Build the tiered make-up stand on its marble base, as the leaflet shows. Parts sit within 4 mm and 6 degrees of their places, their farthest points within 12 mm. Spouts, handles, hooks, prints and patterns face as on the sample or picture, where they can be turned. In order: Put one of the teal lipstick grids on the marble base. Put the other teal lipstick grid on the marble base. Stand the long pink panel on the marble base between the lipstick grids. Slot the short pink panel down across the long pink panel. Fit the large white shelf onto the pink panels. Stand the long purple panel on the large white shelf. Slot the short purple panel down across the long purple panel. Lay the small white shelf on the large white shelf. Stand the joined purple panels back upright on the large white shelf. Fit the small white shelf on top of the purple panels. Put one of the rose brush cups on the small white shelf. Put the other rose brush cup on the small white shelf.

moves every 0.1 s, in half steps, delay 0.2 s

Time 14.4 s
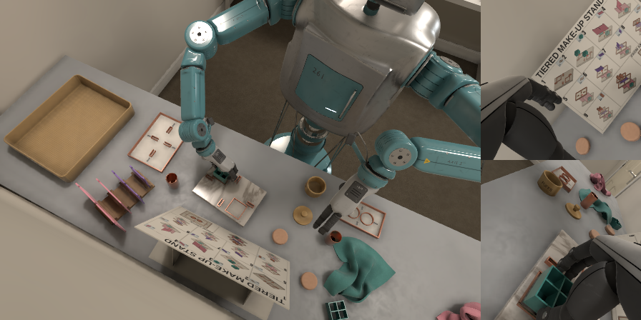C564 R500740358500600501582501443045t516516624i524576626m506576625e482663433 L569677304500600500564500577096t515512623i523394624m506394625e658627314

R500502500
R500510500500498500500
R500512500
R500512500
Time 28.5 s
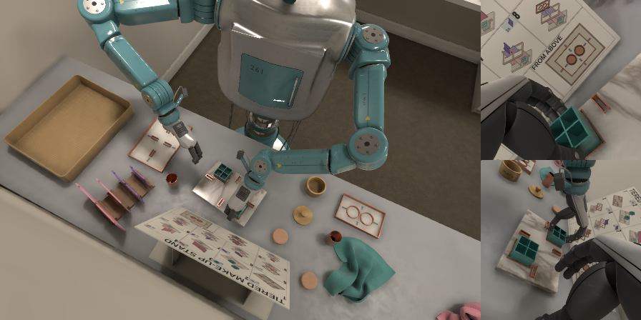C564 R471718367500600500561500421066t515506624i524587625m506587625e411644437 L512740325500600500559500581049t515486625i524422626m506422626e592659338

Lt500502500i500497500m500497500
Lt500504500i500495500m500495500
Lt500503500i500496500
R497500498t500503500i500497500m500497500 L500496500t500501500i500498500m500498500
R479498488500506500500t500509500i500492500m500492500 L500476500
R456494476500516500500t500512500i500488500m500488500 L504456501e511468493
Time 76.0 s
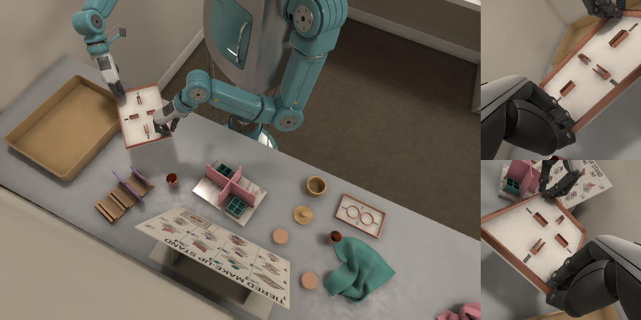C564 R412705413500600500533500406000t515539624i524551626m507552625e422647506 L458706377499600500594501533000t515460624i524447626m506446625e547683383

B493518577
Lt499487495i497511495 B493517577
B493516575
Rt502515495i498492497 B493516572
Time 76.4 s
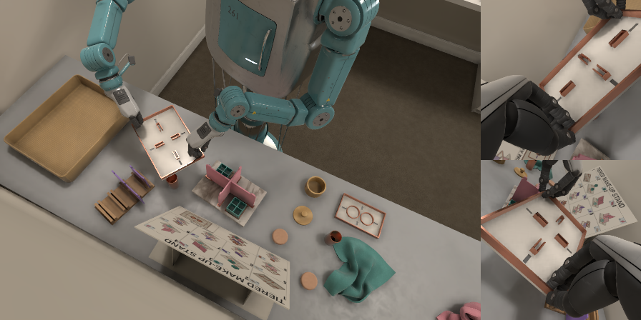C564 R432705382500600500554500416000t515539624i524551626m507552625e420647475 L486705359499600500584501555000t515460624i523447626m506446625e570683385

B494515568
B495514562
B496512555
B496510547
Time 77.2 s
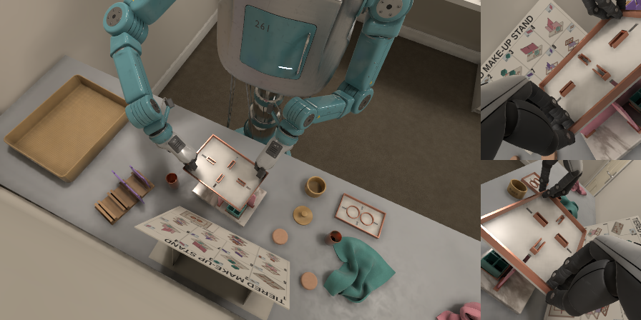C564 R475705347500600500581500442000t516539624i524552626m507552625e431647426 L534705344499600500558501581000t514460624i523448626m506446625e605683402

hold
L499500502
hold
hold
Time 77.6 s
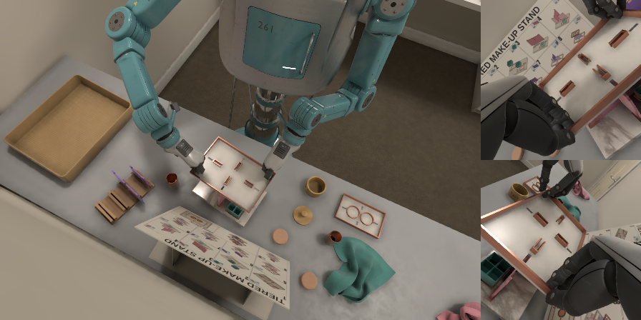C564 R477705346500600500582500443000t516539624i524552626m507552625e432647424 L536705344499600500557500583000t514460624i523448626m506446625e606683402

hold
hold
R499502502 L499502502
R494516501494500501500 L494514501493500499500e511498496
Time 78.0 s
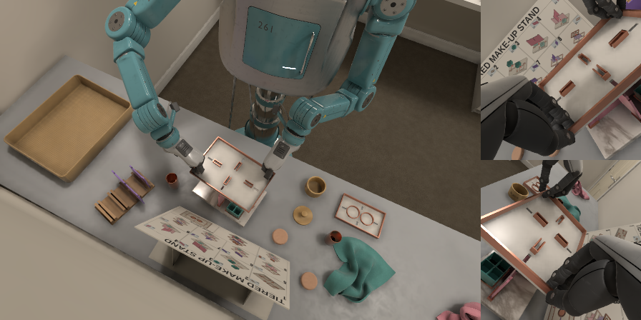C564 R477705346500600500582500443000t516539624i524552626m507552625e432647424 L536705344499600500557500582000t514460624i523448626m506446625e606683403

R489532501488500499500 L490528500488502499500e521496493
R492540501 L493534499e517498498
R496536502496500499500 L497534500496500499500e509500505
R500522500 L500522500
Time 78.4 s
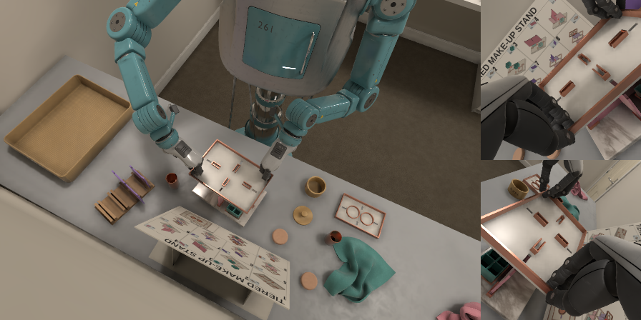C564 R476710346501600496582497443000t516539624i524552626m507552625e432649426 L535709344500600495557504582000t514460624i522448625m506446625e608682402

hold
hold
hold
R500500500 L500502500
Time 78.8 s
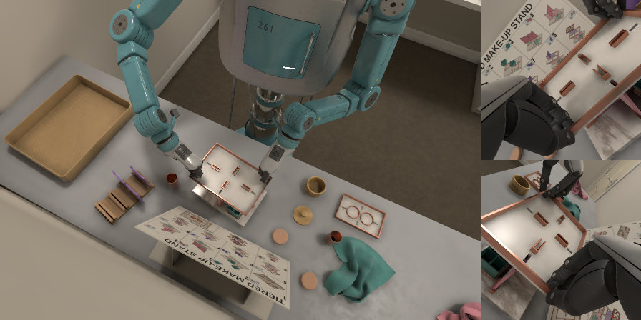C564 R476713346501600495582496443000t516539624i524552626m507552625e434651426 L534713344501600494557505582000t514460624i522448625m506446625e610682403

R500502500 L502504501
R500506500 L502508501
R500508500 L500510500
R500510500499500502500 L500510500
R500512500 L500510500499500502500
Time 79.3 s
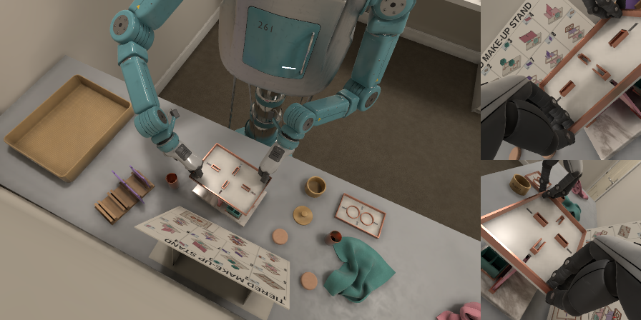C564 R476714346501600494582496443000t516539624i524552626m507552625e434651426 L534715344501600494557505582000t514460624i522448625m506446625e610682403

R500512500 L502510501
R500512500 L502512501500500500500
R498512499 L500512500
R498510499 L498510499
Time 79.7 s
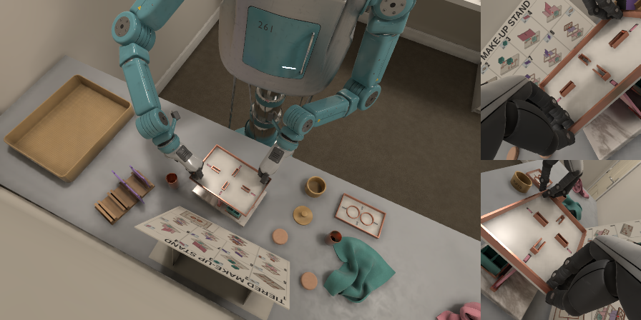C564 R476717346501600494582496443000t516539624i524552626m507552625e435653426 L534717344500600493557505582000t514460624i522448625m506447625e610683404

L500510500
hold
R499506502
hold
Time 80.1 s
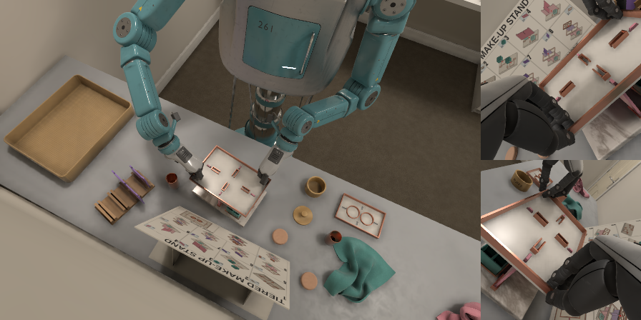C564 R476718346501600494582496443000t515539624i524552626m508552625e435653426 L534718344500600493556506582000t514461624i523448625m506447625e610683404

Rt500512496i499494498m499493497 Lt500490497i499508497
Rt500504499i500498499m499497499 Lt500496499i500503499m500501500
R500504500t500499500i500501500m500501500 L500504500t500501500i500499500m500499500
Rt500499500m500501500 Lt500501500
Rt500498500i500502500m500502500 Lt500502500i500498500m500498500
Rt500498500i500503500m500503500 Lt500502500i500497500m500497500
Rt500495500i500507500m500506500 Lt500505500i500492501m500494500
Rt500492500i500513500m500509500 Lt501507500i500488501m500492500
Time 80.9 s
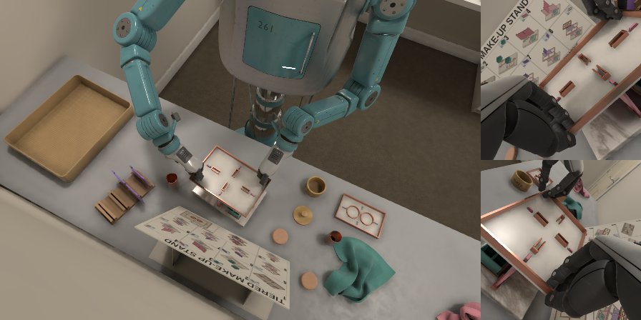C564 R476718346501600494582496443002t515537624i524553626m507554626e435653426 L534718344500600493557506582002t514463624i523447625m506445625e610683404

Rt500495500i500513500 Lt501505500i501487500
R500502500i499512500m499504500 Li501489500
R500498500 L500500500i502492500
R500480500t500497500i499508500m499503500 L500480500
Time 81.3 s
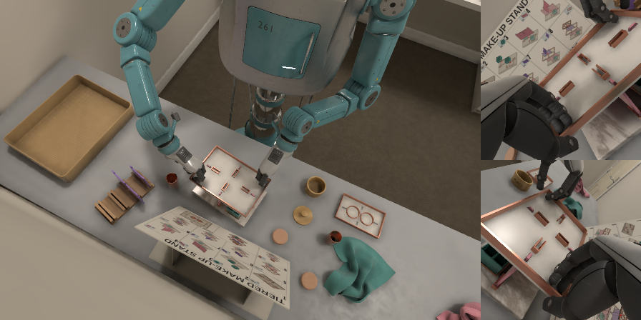C564 R476718346500600494582496443018t515530624i524564625m507563625e435653426 L534718344500600493557506582017t515469624i523437625m506437625e610683404

R496458499500504500500i500502500 L506458499500502500500i501498500
R476452499500516500500i501497500 L535456497503510500500i500504500
R454458500500528500500 L571470497506518499500i499505500
R444472500501534498500 L592492496507524501500i499505500
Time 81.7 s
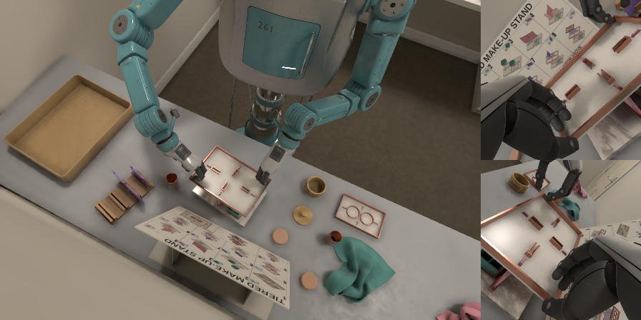C564 R475712346500600494581496441025t515528624i523571625m506566626e434651427 L535713344500600494558505581021t515469624i524431625m506437625e610682403

R444484500501536498500i500498500 L595510495507526501500
R447494499503538500500 L578516497506520499500
R448496498502538501500 L555514497504512498500
R450498499500536500500 L528508499
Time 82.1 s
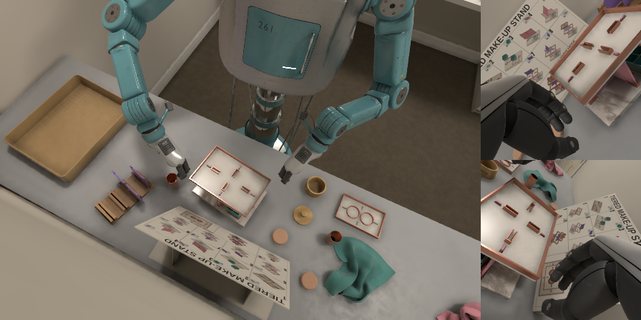C564 R463707345499600495563496422024t515528624i524567625m506566626e428648432 L555712344500600498571502570018t515470624i523437625m506437625e629677400

R452500500500536500500
R456502501501536498500
R457502500501538498500
R457500500501538498500
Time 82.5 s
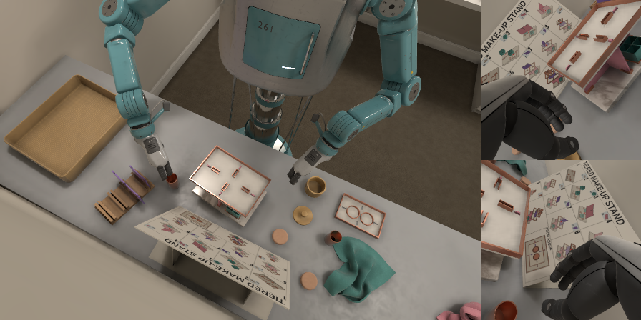C564 R453707345498600496540497408023t515527624i524566625m506566626e426647437 L560713344500600500573500568018t515470624i523437625m506437625e637673400

R457502500502536501500
R457504500502536501500
R457504500501538498500e499500504
R457504500501538498500
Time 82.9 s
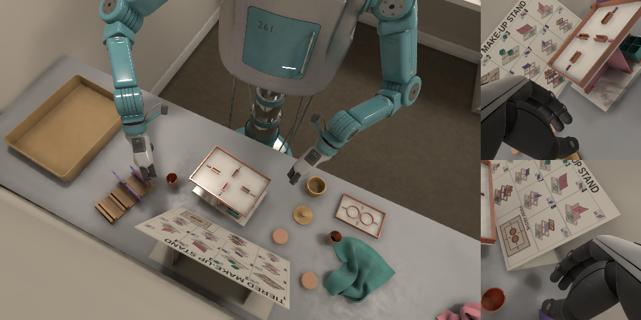C564 R444707345498600497513498401023t515527624i524566625m506566626e425647439 L560713344500600500573500568018t515470624i523437625m506437625e637673400

R456504498500536500500
R457508500500536500500
R457510500500536500500
R456514501501536498500
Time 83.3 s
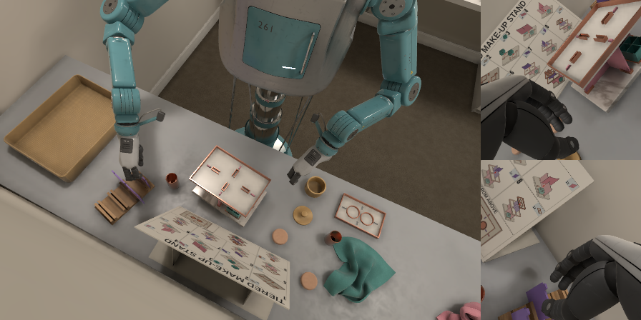C564 R434708345498600499485498401023t515527624i524566625m506566626e426648440 L560713344500600500573500568018t515470624i523437625m506437625e637673400

R456518501501536498500
R453522499500538500500
R456528498500538500500
R460540499500536500500
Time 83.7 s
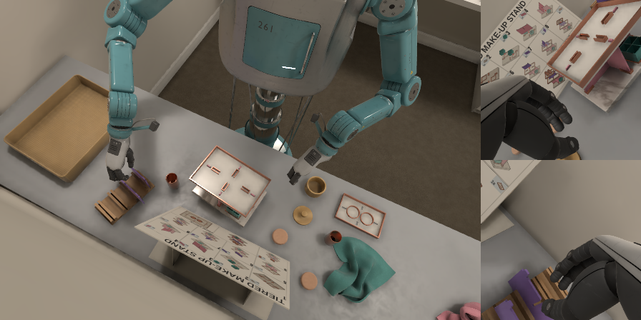C564 R424711345499600500459499409023t515527624i524566625m506566626e427650440 L560713344500600500573500568018t515470624i523437625m506437625e637673400

R467552500500532500500
R479552501500524500500
R490544500500514500500
R497526500500506500500
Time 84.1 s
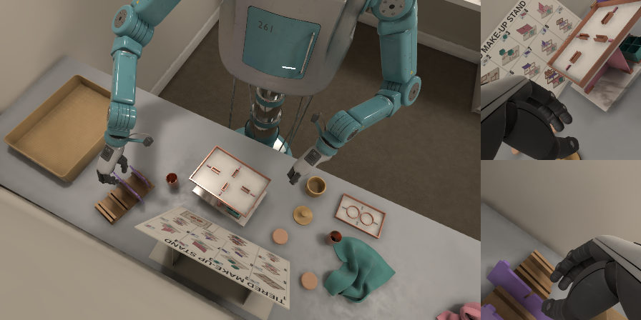C564 R416721345500600500437500422023t515527624i524566625m506566626e432655436 L560713344500600500573500568018t515470624i523437625m506437625e637673400

hold
hold
hold
R500512500t500505500i500496500m500495500
R502524501500502500500
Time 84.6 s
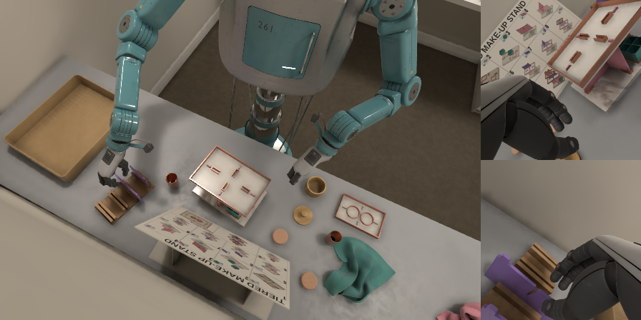C564 R416725345500600500434500425023t515527624i524566625m506566626e435657434 L560713344500600500573500568018t515470624i523437625m506437625e637673400

R502530501t500505500i500496500m500494500
R500528500t500504500i500496500m500494500
R500526500t500504500i500496500m500494500
R502522501t500504500i500496500m500494499
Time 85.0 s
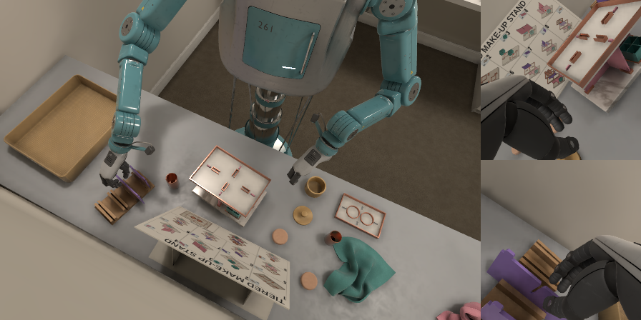C564 R416729345500600500433500426015t515532624i524562625m506561626e437659433 L560713344500600500573500568018t515470624i523437625m506437625e637673400

R500514503t500504500i500496500m500494499
Rt500504500i500496500m500495500
Rt500505500i500495500m500501500
Rt500499500i500495500m500501500
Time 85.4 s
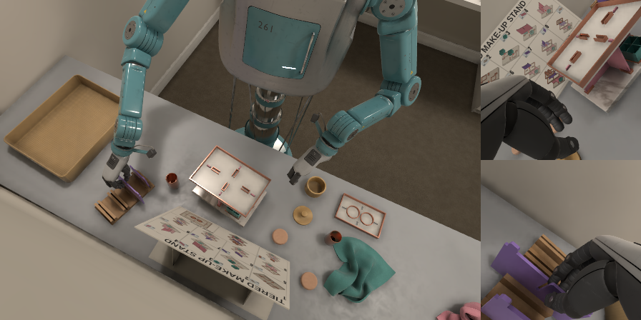C564 R416734345500600500433500426003t515537625i524557625m506554625e439660432 L560713344500600500573500568018t515470624i523437625m506437625e637673400

R500502500i500495500
Rt500507498i499498499m500495498
Rt501515495i498496497m499492497
Rt501518493i498494496m499491496
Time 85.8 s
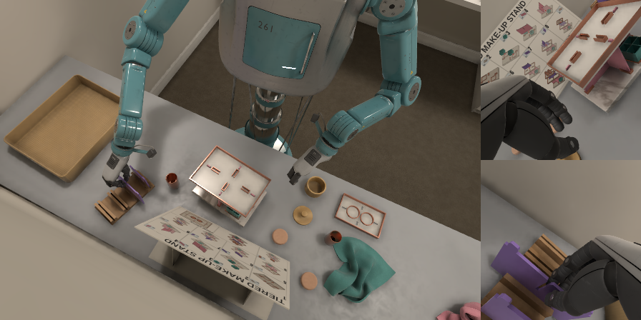C564 R416734345500600500433500426002t515536625i524553626m506555626e439660432 L560713344500600500573500568018t515470624i523437625m506437625e637673400

Rt502516494
hold
hold
R500482500
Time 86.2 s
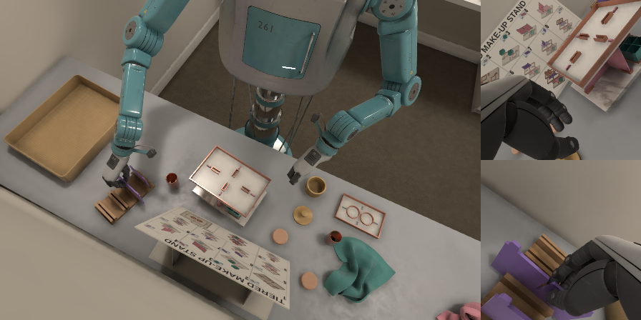C564 R416734345500600500433500426000t515539624i524553625m506553625e439660432 L560713344500600500573500568018t515470624i523437625m506437625e637673400

R500462500e479484511
R500448500
R506438499500498500500
R521420499 L501500498
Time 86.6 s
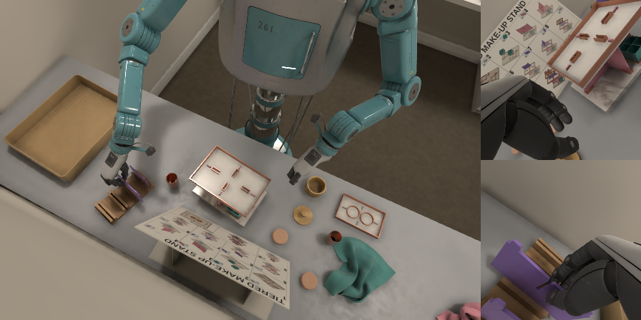C564 R416729345500600500433500426000t515539624i524554625m506553625e437659433 L560713344500600500573500568018t515470624i523437625m506437625e637673400

R538408499500498500500
R561414499500496500500
R580426499
R594442497501496498500e504498485
